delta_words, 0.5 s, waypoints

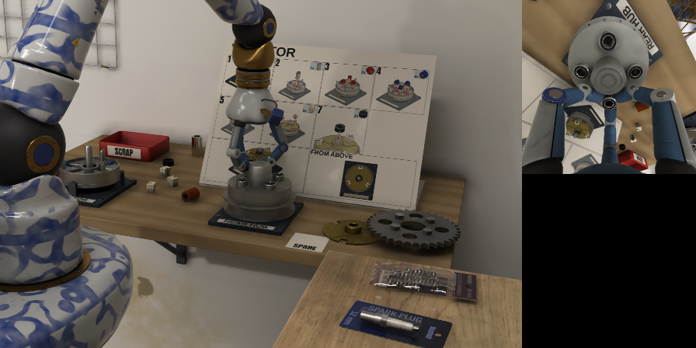R -8 397 1213, 0 100 0, -100 0 5, 15, tips 0 -16 132, 14 8 132, -12 9 132. Base. Camera 473, 1 32 95, 100 -3 0

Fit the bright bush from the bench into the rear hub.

R down 12 close 14t500517487i476485477m523484476 B500500500
